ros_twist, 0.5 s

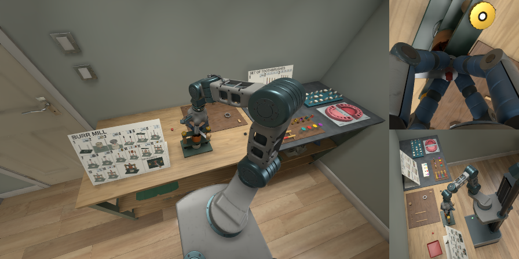R 473 12 1004, 7 4 -100, 96 -26 5, 13, tips 0 -20 156, 11 0 156, 0 12 156, -21 0 156. Base. Head -15 50. Camera 15 143 1561, 62 -17 -77, -26 -97 0

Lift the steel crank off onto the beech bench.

twist: {linear: {x: 0.000, y: 0.000, z: 0.012}, angular: {x: -0.07, y: 0.13, z: 0.00}}
gripper: {position: 0.000}
thumb: {thumb_x: 0.000, thumb_y: -0.009, thumb_z: 0.008}
index: {index_x: 0.011, index_y: 0.000, index_z: 0.016}
middle: {middle_x: 0.000, middle_y: 0.011, middle_z: 0.014}
ring: {ring_x: -0.012, ring_y: 0.000, ring_z: 0.011}
cmd_vel: {linear: {x: 0.000, y: 0.000}, angular: {z: 0.000}}
head: {pan: 0.00, tilt: 0.00}
